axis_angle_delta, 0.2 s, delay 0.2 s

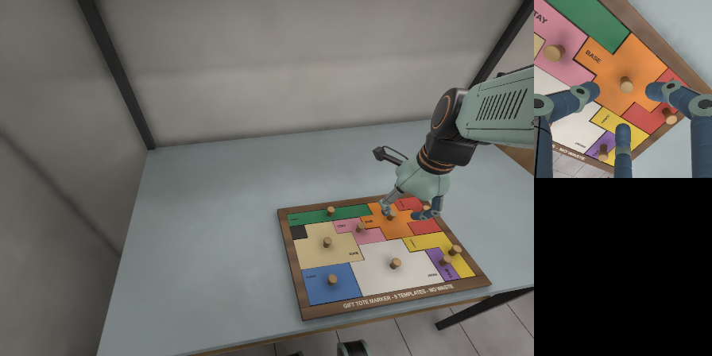R 355 -159 79, 8 -5 -100, 17 -98 7, 53, tips 0 -35 147, 29 17 147, -29 17 147. Base. Camera 82 196 528, 67 -12 -73, -17 -99 0

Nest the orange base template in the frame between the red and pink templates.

position: -4.2 1.9 6.5; rotation: -0.39 -0.92 0.02 21.6; gripper: 6.0; thumb: 0.0 -0.3 0.0; index: 0.4 0.2 0.0; middle: -0.4 0.2 0.0
base: 0.0 0.0 0.0
